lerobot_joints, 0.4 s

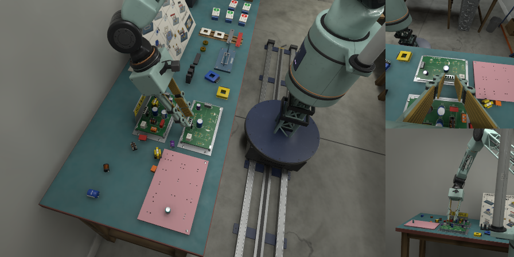R joints -39 55 89 21 63 26, 534 553 76, -51 0 -86, 2 100 -1, 34. Torso joints 158. Base. Camera 418 1045 772, 9 -54 -84, -96 -28 7
{"j1.pos": -39.2, "j2.pos": 55.0, "j3.pos": 88.7, "j4.pos": 21.4, "j5.pos": 62.6, "j6.pos": 26.0, "grip.pos": 20, "t1.pos": 158.2, "forward.pos": 0.0, "left.pos": 0.0, "turn_left.pos": 0.0}

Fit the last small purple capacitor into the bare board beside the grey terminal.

{"j1.pos": -41.4, "j2.pos": 52.2, "j3.pos": 91.0, "j4.pos": 18.9, "j5.pos": 56.1, "j6.pos": 44.8, "grip.pos": 20, "t1.pos": 158.2, "forward.pos": 0.1, "left.pos": 0.1, "turn_left.pos": 0.0}
